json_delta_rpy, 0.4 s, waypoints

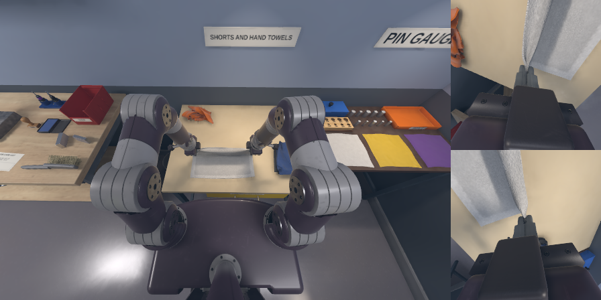R 459 -148 918, 33 4 -94, 94 0 33, 5. L 457 167 917, 34 -3 -94, -94 -1 -34, 5. Base. Head 0 58. Camera 14 0 1629, 53 0 -85, 0 -100 0

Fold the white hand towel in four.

{"right": {"position": {"x": -29.5, "y": -0.2, "z": -27.6}, "rotation": {"roll": 1.8, "pitch": -7.3, "yaw": -0.3}, "grip": 0.00}, "left": {"position": {"x": -35.2, "y": 1.5, "z": -22.4}, "rotation": {"roll": -0.8, "pitch": -9.7, "yaw": 0.3}, "grip": 0.00}, "base": {"forward": 0.1, "left": 0.0, "turn_left": 0.0}}
